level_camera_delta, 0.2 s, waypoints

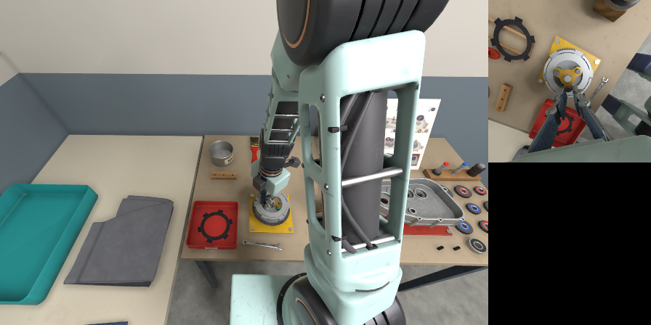R 71 632 350, 0 100 0, 65 0 -76, 16. Base. Camera 753, 0 77 63, 100 0 0

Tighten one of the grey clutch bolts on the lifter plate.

R502500499500442500500 B500500500
